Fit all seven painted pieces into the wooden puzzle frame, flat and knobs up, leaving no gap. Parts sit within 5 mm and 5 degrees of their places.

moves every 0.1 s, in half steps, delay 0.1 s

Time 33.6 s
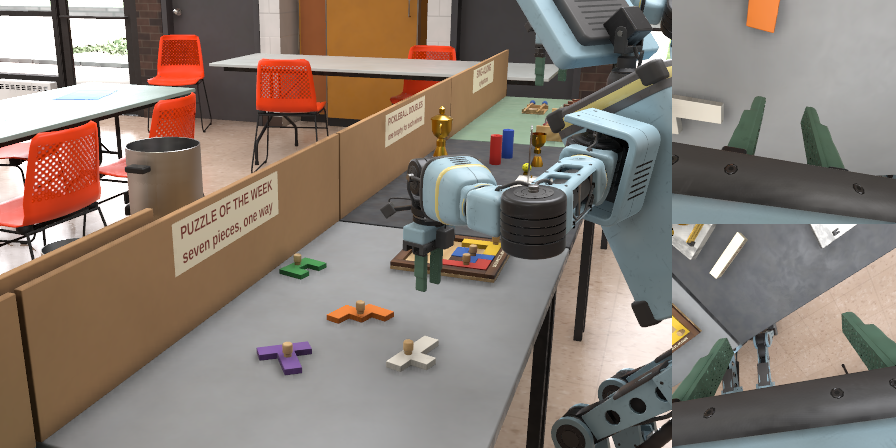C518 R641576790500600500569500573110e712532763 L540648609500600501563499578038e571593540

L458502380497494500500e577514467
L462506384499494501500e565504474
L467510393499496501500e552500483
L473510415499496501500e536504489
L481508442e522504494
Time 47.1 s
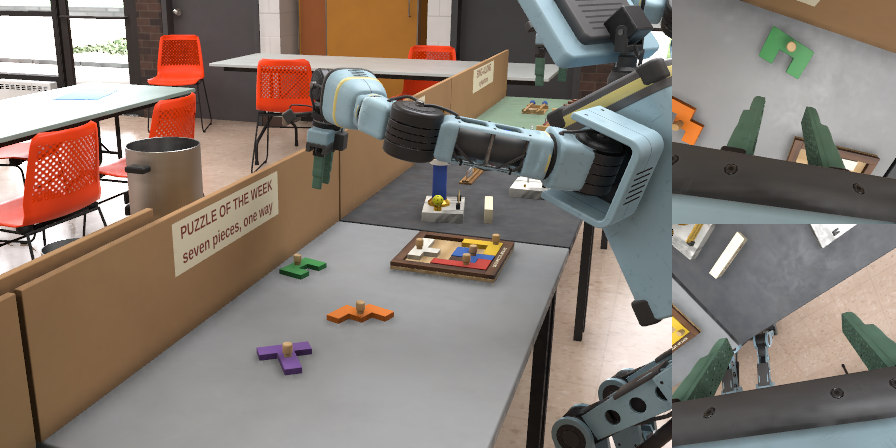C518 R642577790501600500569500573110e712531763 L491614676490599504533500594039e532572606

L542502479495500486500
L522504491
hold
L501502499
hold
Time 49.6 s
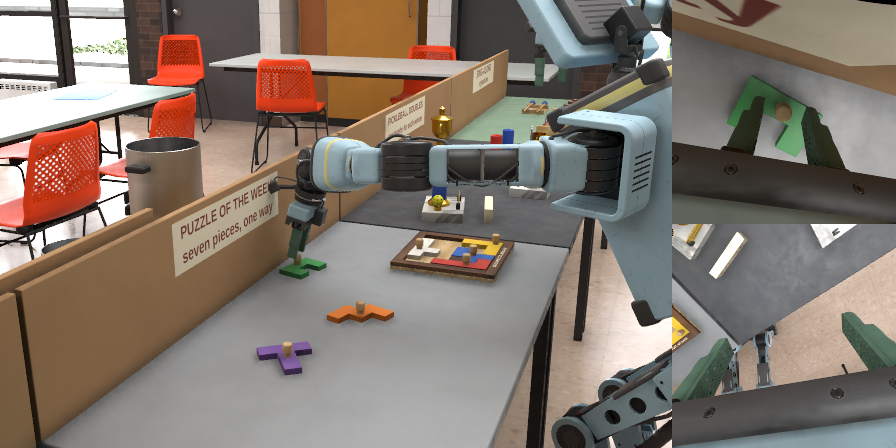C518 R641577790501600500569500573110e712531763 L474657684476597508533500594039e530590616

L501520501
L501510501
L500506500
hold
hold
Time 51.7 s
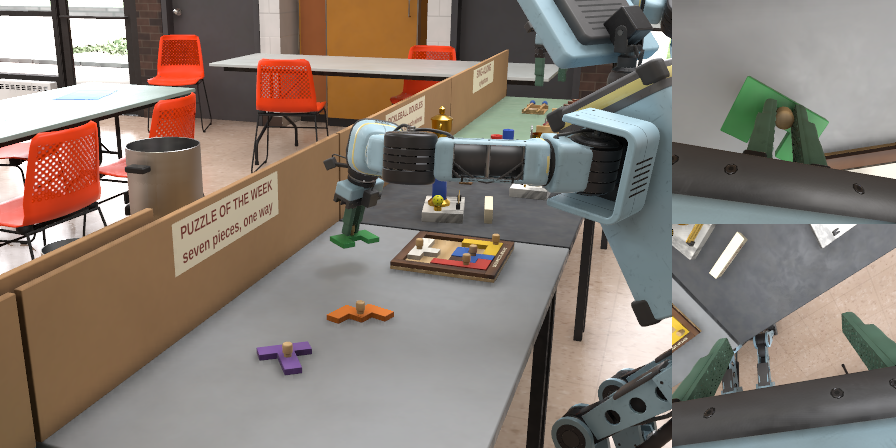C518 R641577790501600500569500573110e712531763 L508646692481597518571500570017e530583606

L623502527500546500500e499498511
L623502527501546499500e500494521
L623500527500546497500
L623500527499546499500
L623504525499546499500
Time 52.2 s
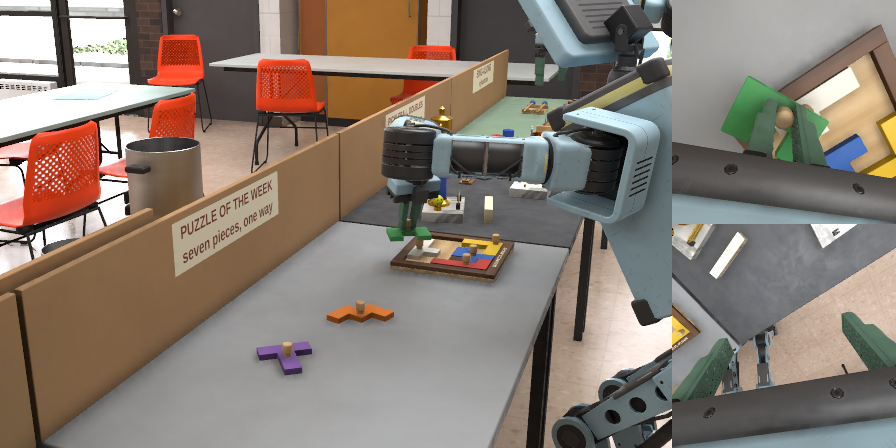C518 R641577790501600500569500573110e712531763 L542646700491597524594500534017e530582611

L620502524501546499500e504500553
L608504522501542499500e506498556
L594504519500534500500e508496554
L569504514500524500500
L545506508500516500500
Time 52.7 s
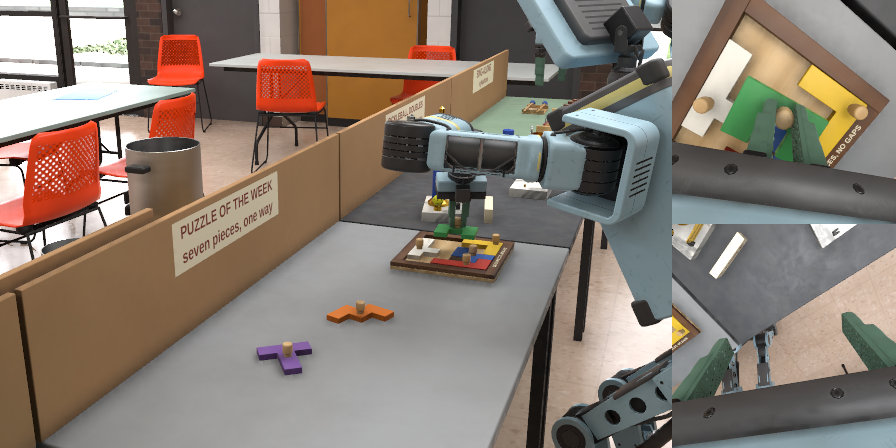C518 R641576790501600500569500573110e712531763 L571647706500597526600501496017e531582625

L520504504499510499500
L504500502
L500500500501500499500
L500500500
hold
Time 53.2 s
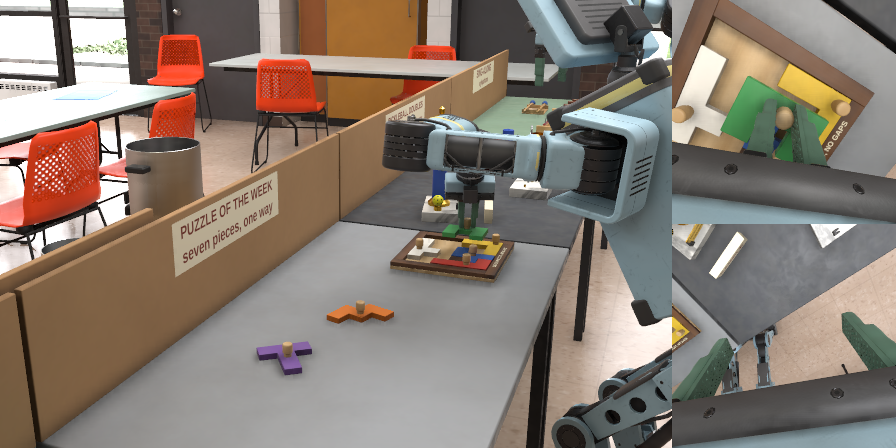C518 R641577790501600500569500573110e712531763 L575648707503597526600500490017e532583629

L499502501
L499512501
L500522500
L500530500
L500532500
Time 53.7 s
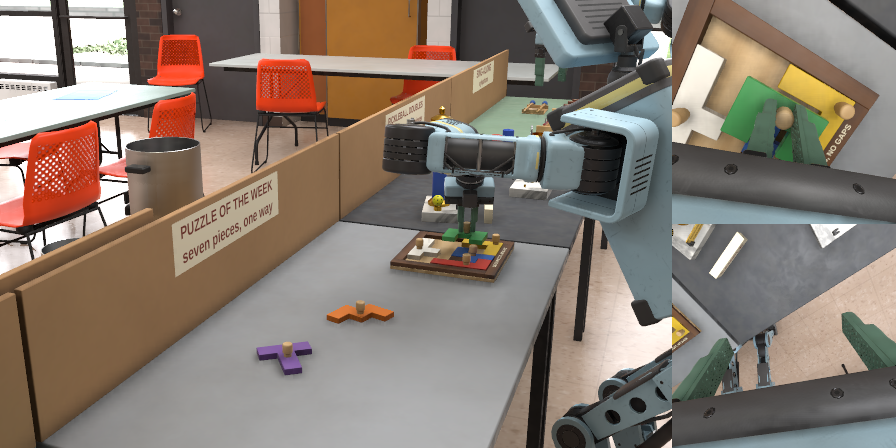C518 R641577790501600500569500573110e712531763 L575652707503597526600500491017e532585629

L500526500
L500520500
L500516500
L500514500
L500510500
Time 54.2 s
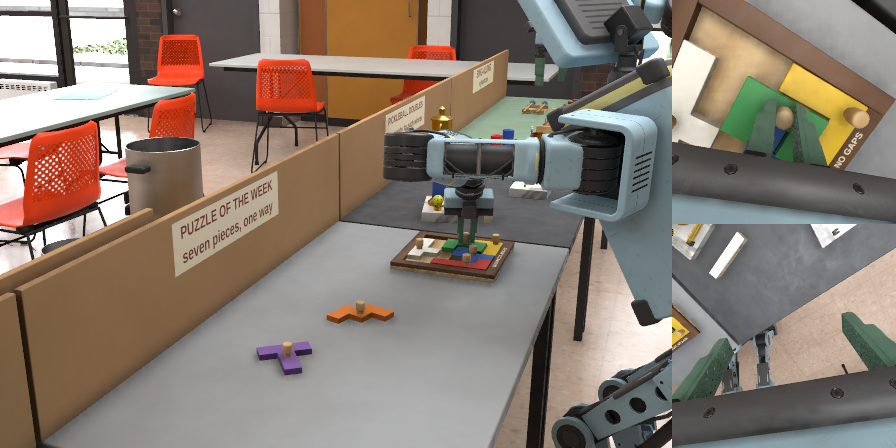C518 R641577790501600500569500573110e712531763 L575658708503597526600500491017e532589630

L500508500
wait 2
L500502500
hold
L500502500500500500510
hold
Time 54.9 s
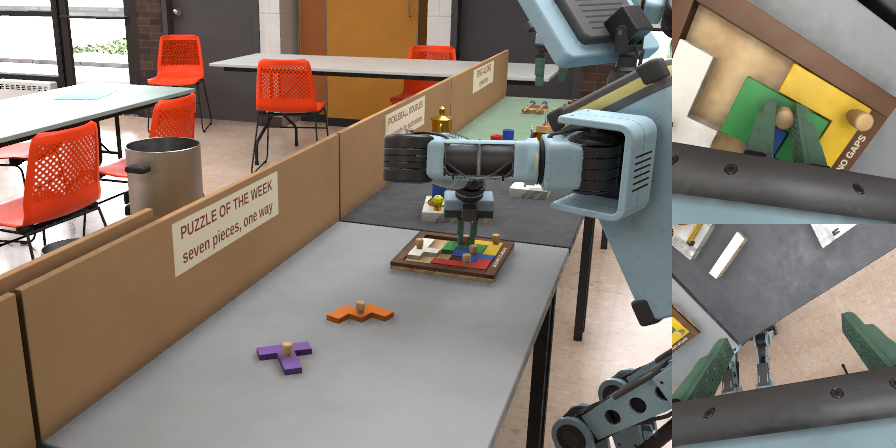C518 R642577790501600500569500573110e712531763 L575659708502597526600500491017e532590630

hold
hold
L500498500
L500480500
L495460494500496500511e499472493
L474450467497480500500e492464461
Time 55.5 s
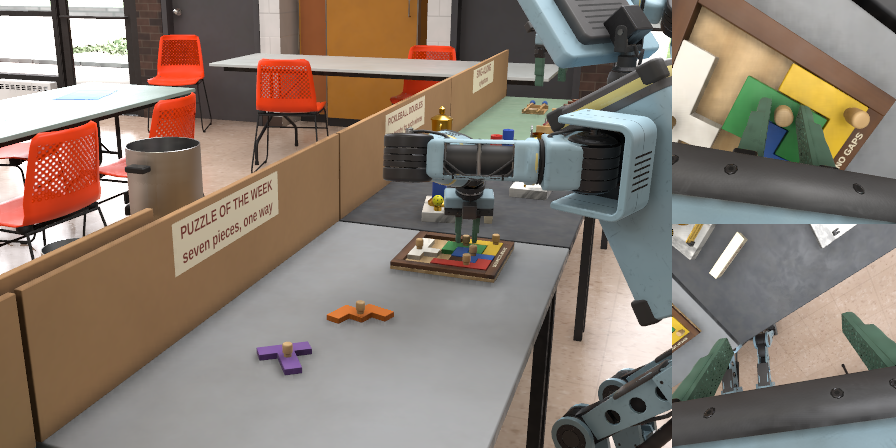C518 R641577790501600500569500573110e712531763 L575656707502597526600500491027e532589630

L450454437494462500500e489470430
L430468412492446499500e490480407
L423486397490438498500e495492392
L419496393490436498500e502498384
L419500393492436497500e512502383
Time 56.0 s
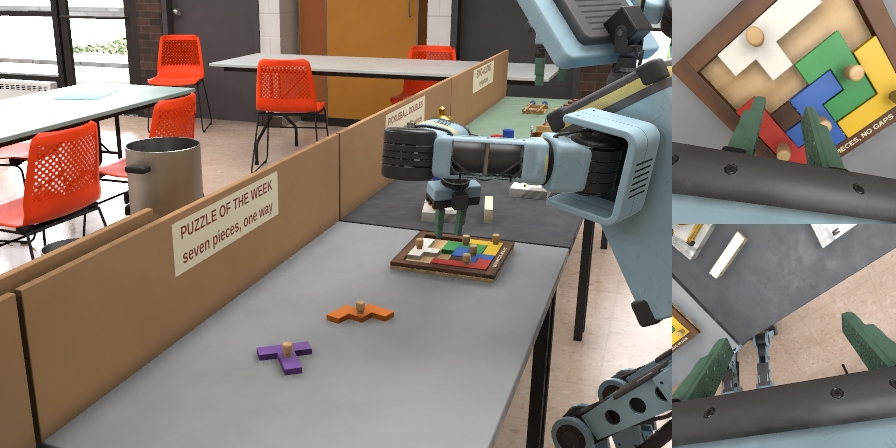C518 R641576790500600500569500573110e712531763 L559648686493598519594500534038e530582610

L422502393490436495500
L420498394492436497500
L422502393492436494500
L422500393493436493500
L422500393495436494500
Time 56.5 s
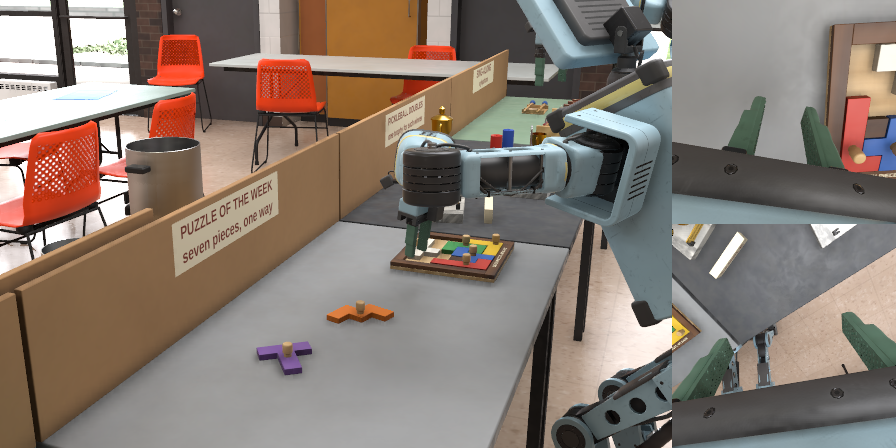C518 R641577790501600500569500573110e712532763 L537648657491599507557499582038e537585579

L423500395495436494500
L423502395496436493500
L424504396498436491500
L431506406499440493500
L440510417499448493500
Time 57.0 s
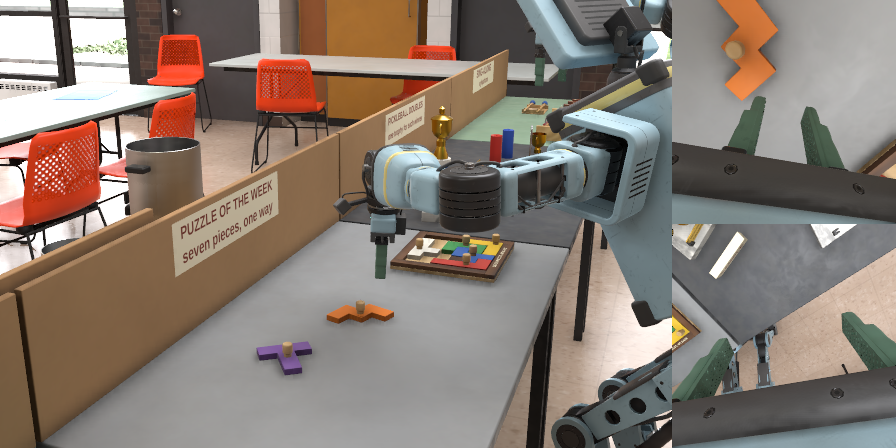C518 R641577790501600500569500573110e712532763 L517648628497600501500499600038e550589558

L456510438499462496500
L471508461499476499500
L485504484
L496502496500498500500
hold
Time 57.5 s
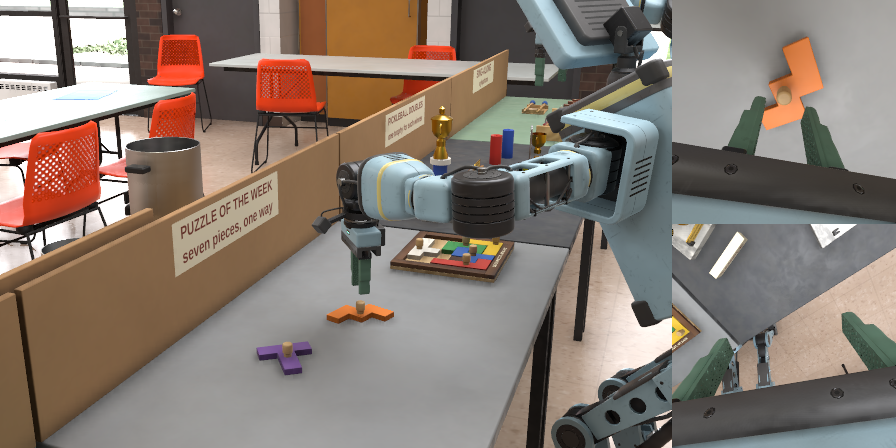C518 R641577790501600500569500573110e712532763 L508650616500600500474500597038e554589553

hold
L500518500
L500534500
L500542500
L500542500
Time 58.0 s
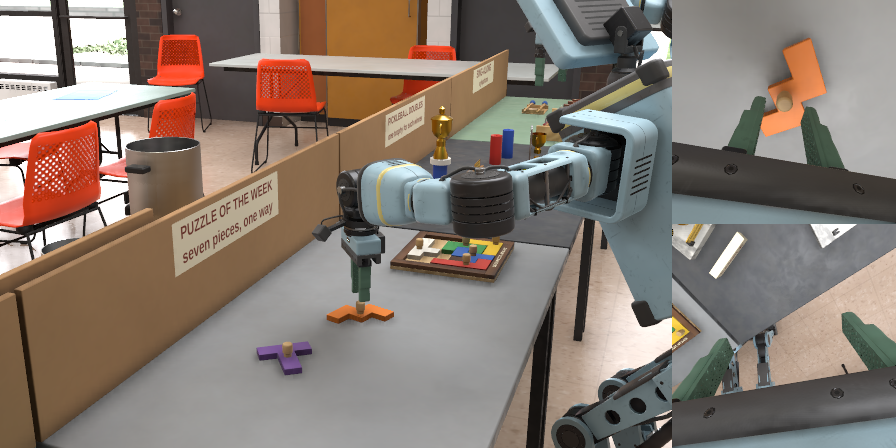C518 R641577790501600500569500573110e712532763 L508655616500600500474500597038e554590554

L500534500
L500522500
L500512500
L500506500
hold
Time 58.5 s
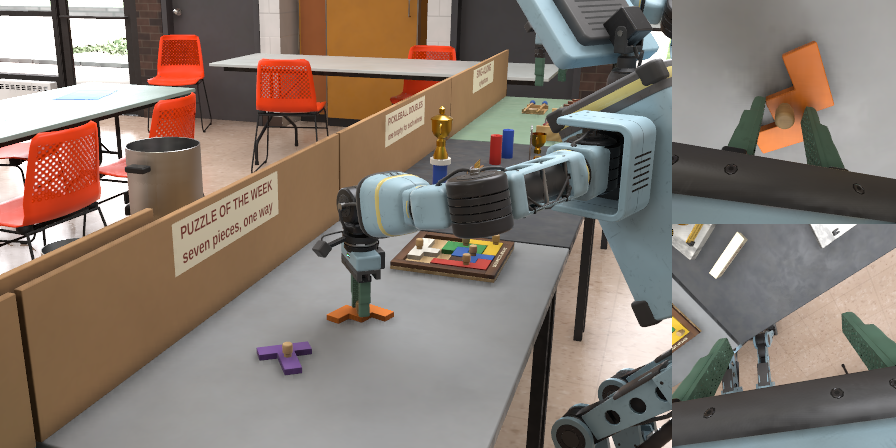C518 R641577790501600500569500573110e712532763 L508662616500600500474500597038e553590554

hold
L500500500500500500463
hold
hold
hold
hold
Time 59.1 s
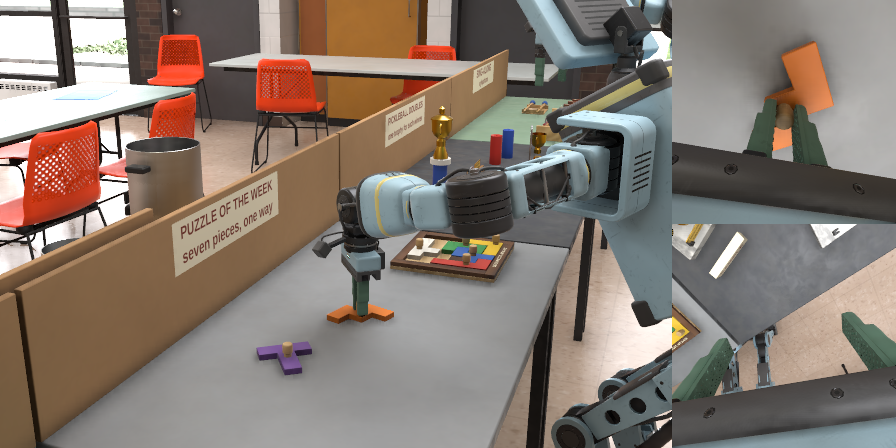C518 R641577790501600500569500573110e712532763 L508662616500600500474500597017e553590554

hold
L500480500
L502458506500504500500
L514440525500526500500
L528434547500552500500
L540448569500574500500
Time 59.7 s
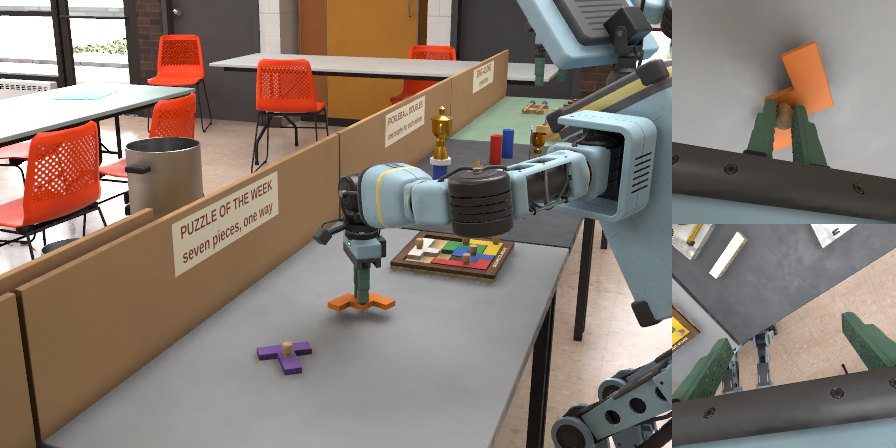C518 R641577790501600500569500573110e712532763 L510654618500600500482500598017e553590554

L547472584499590499500
L551490588499596499500
L551496588501596499500
L550500587501596499500e459490563
L551500588501596499500
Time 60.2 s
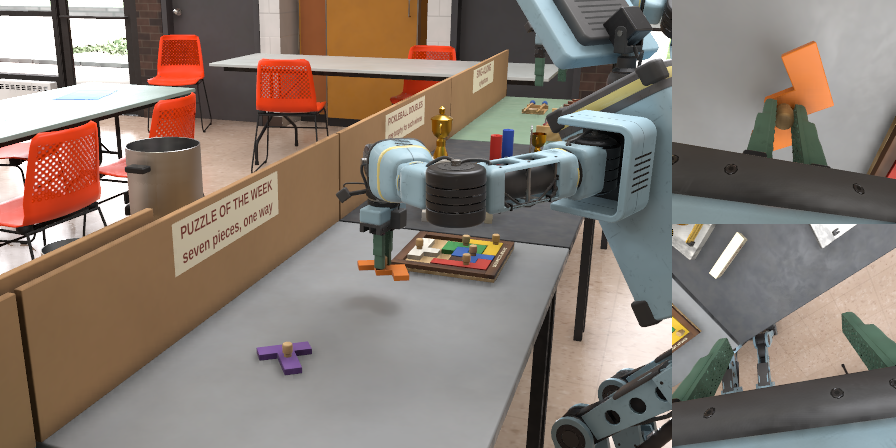C518 R641577790501600500569500573110e712532763 L522647640500600500560500580017e544589566

L551498588500596500500
L551502588500598500500
L550500587501598499500
L550500587501596499500e475494586
L551502588500596500500e479492594
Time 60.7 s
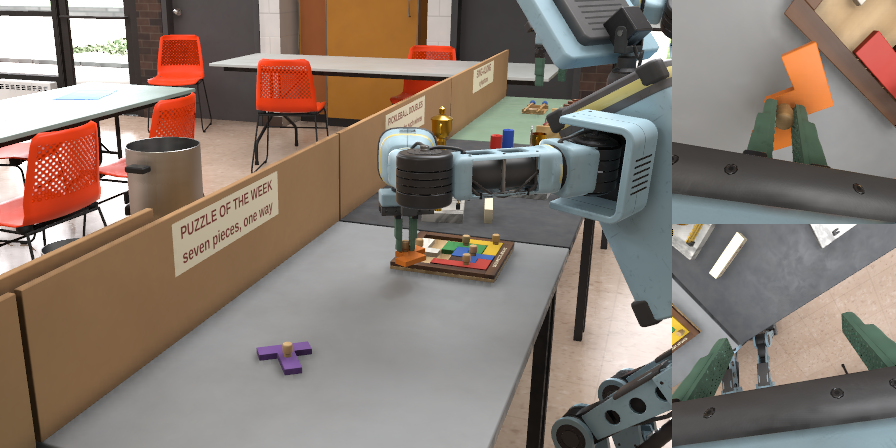C518 R641577790501600500569500573110e712531763 L536647664500600500600500500017e534587587

L550502587500594500500e485496598
L546504579501588499500e492498587
L540506569501576499500
L529506551500556500500
L519504534501536501500
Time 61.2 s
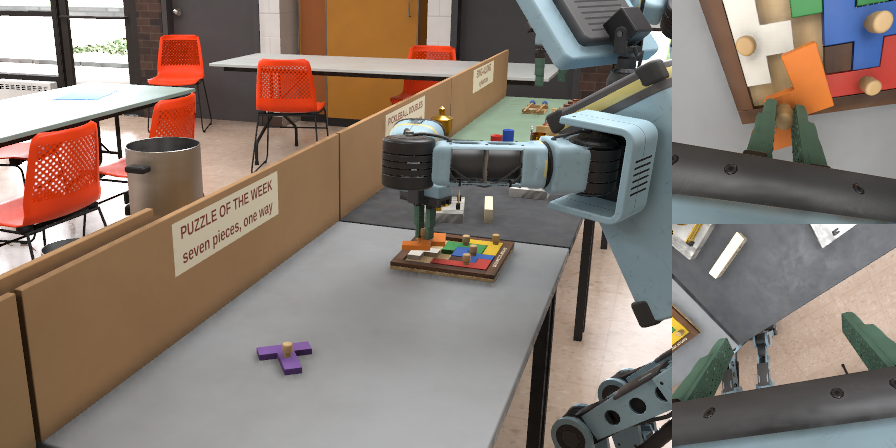C518 R642577790501600500569500573110e712532763 L548648686500600499567499426017e530586612

L510504515501518499500
hold
L499500499500500500500
hold
L500500500
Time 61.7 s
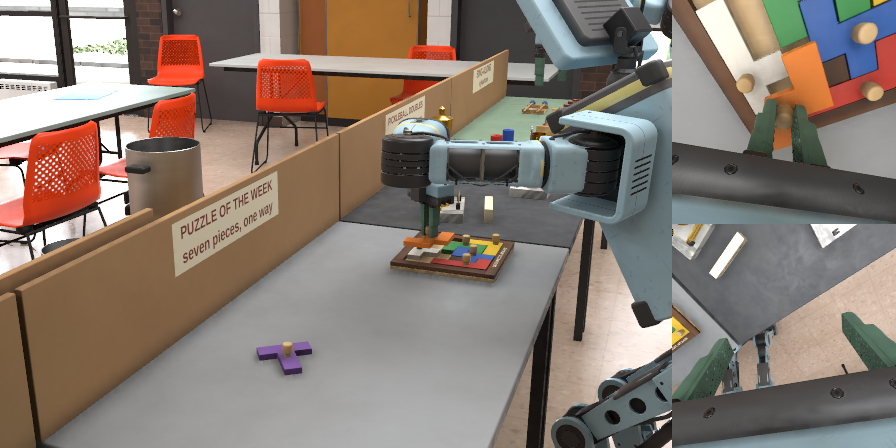C518 R641577790501600500569500573110e712532763 L551648691500600500553500415017e530587616

L500510500
L500522500
L500532500
L500532500
L500526500
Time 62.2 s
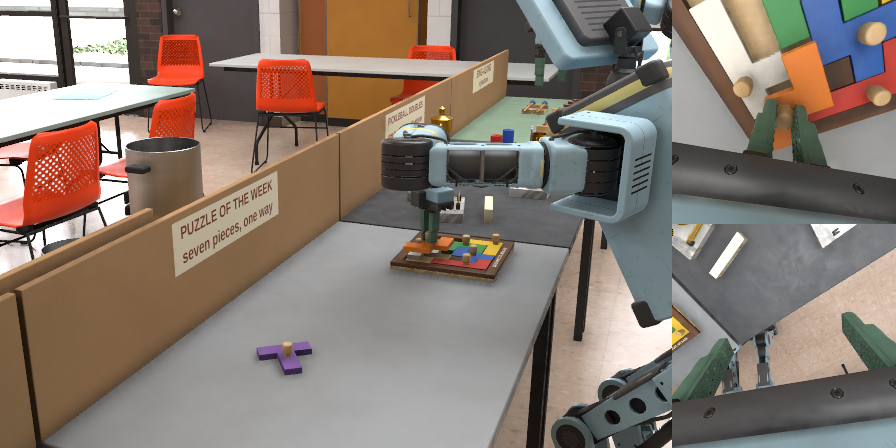C518 R641577790501600500569500573110e712532763 L551653691500600500553500415017e530589617

L500520500
L500516500
L500514500
L500510500
L500508500
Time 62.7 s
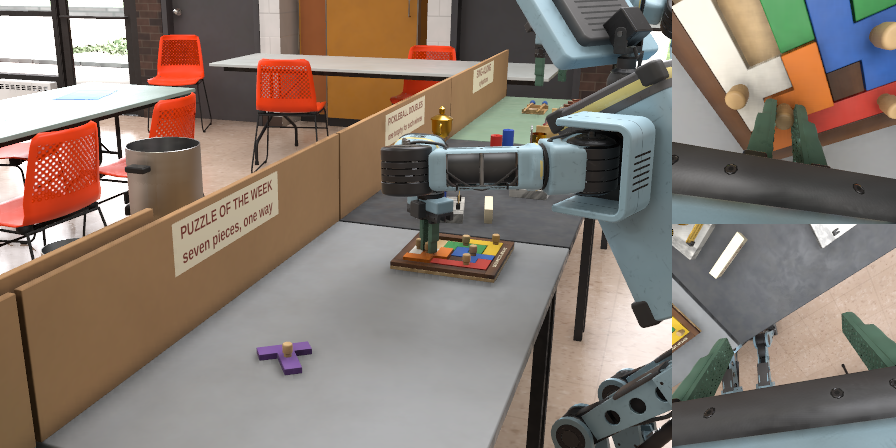C518 R641577790501600500569500573110e712532763 L551658691500600500553500415017e530592617

hold
L500502500
hold
hold
L500502500500500500510
hold
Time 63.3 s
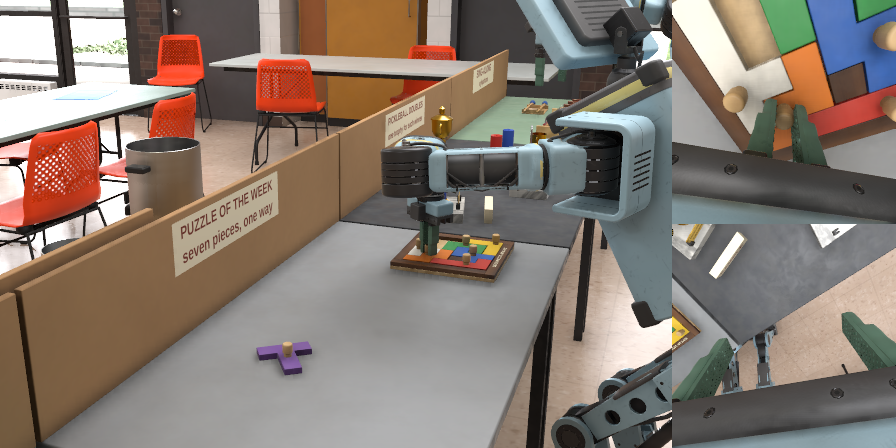C518 R642577790501600500569500573110e712532763 L551659691500600500553500415017e530593617

hold
hold
L500488500
L500468500
L487454479500500500512
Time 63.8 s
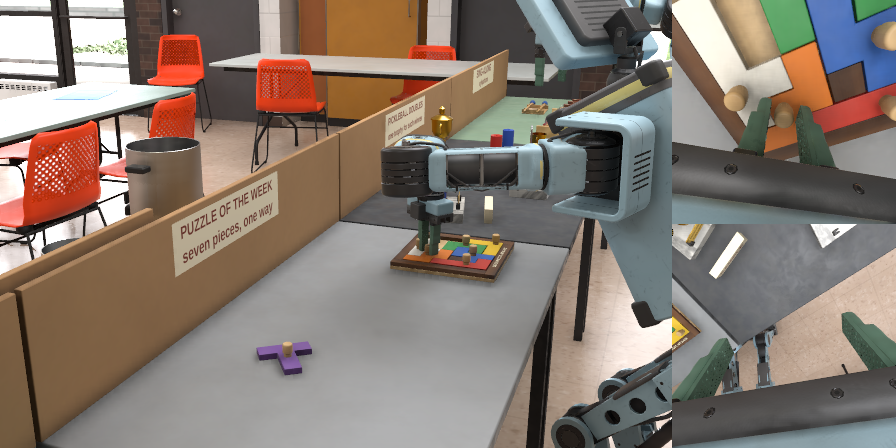C518 R641577790501600500569500573110e712532763 L551658691500600500553500415027e530592617

L465452448e498470438
L446462417
L435476400
L432490392
L427496391
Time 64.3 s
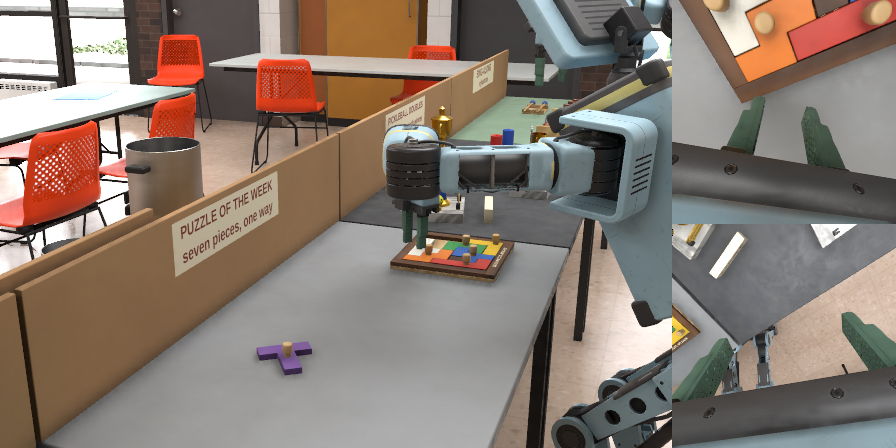C518 R641577790501600500569500573110e712532763 L538648672500600500553500415039e531587598

L429500389
L429502389
L429502392
L429500392
L429500389
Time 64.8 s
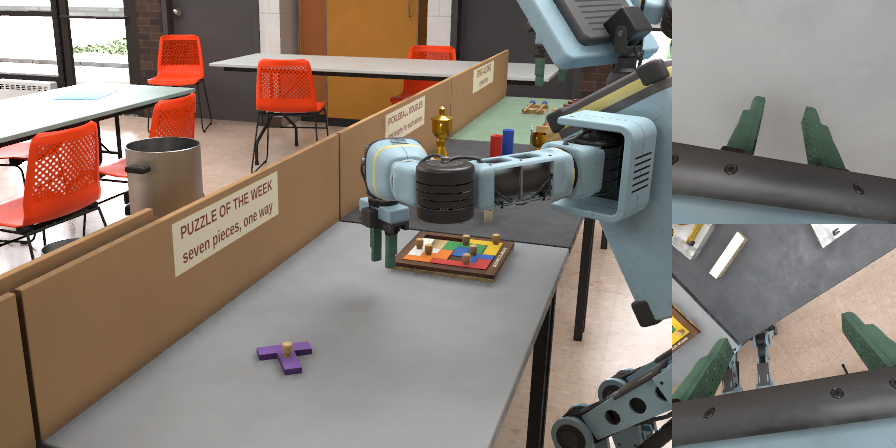C518 R641577790501600500569500573110e712532763 L519648641500600500553500415039e541589570

L429500389
L430500391
L429500392499502501500
L427500391
L427500391
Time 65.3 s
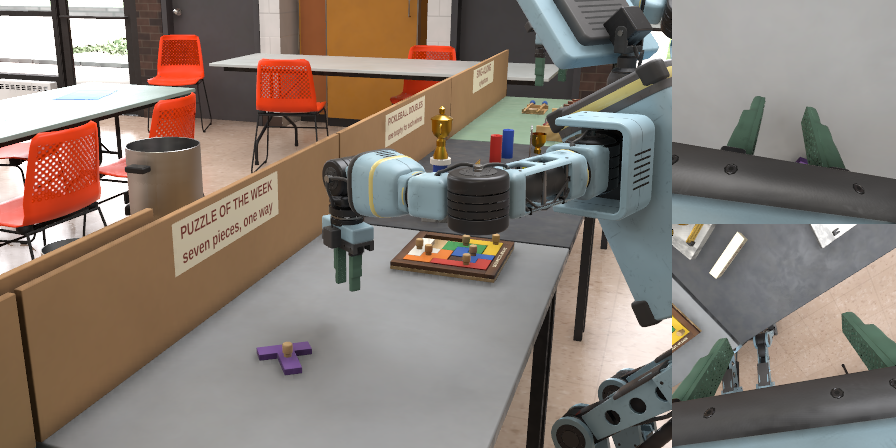C518 R642577790501600500569500573110e712532763 L500648611500600500553500415039e552589555

L427500391
L429502392
L433504397
L438508405
L449510425
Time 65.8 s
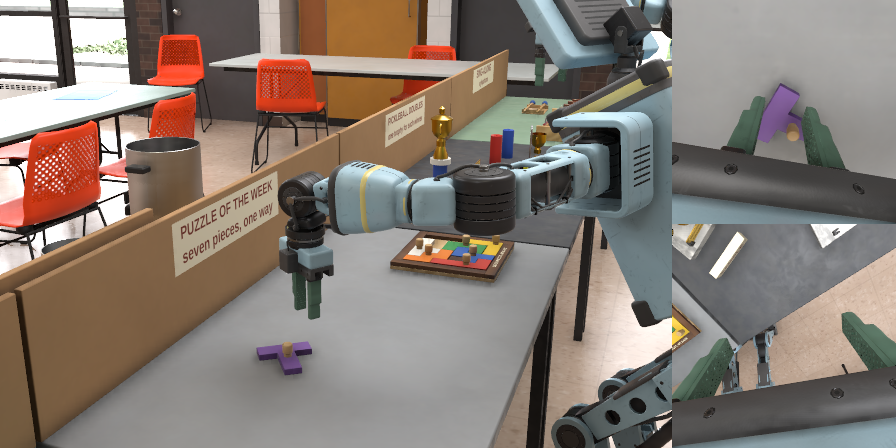C518 R641577790501600500569500573110e712532763 L482649581500600500553500415039e554588553

L465510448
L479508473500502500500
hold
L497500500
hold
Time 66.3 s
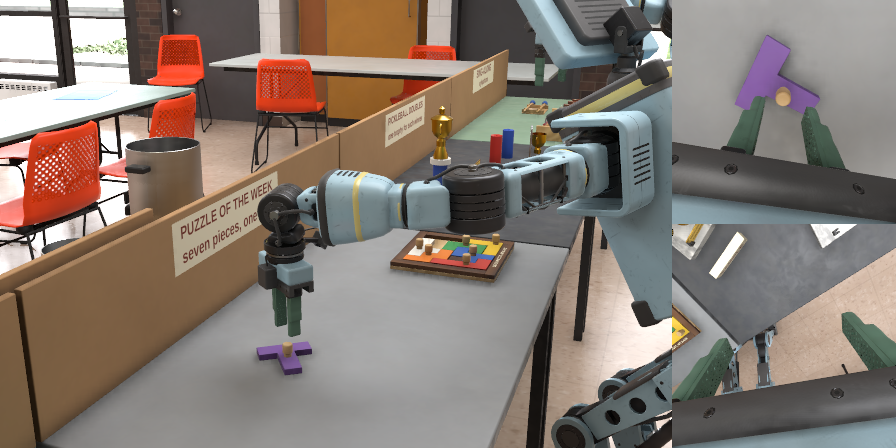C518 R641577790501600500569500573110e712532763 L475650571500600500552500414039e551589556

hold
L501518501
L501536501
L500544500
L499542501
L500534500
